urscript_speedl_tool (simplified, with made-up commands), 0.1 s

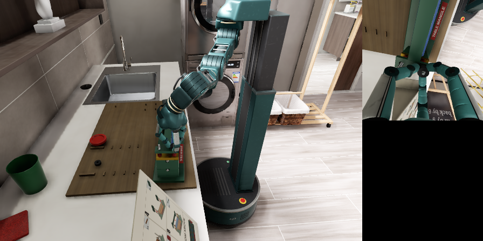R -36 496 584, 0 100 0, 97 0 -24, 19, tips 0 -16 151, 16 9 152, -16 9 151. Base. Camera 672, -1 56 83, 100 2 0

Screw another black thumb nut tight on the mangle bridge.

speedl(in_tool([0.003, -0.003, 0.000, 0.00, 0.01, 0.03]), a=5)
rq_move(248)
set_thumb([0.000, 0.000, 0.000])
set_index([0.000, 0.000, 0.000])
set_middle([0.000, 0.000, 0.000])
set_base([0.000, 0.000, 0.00])
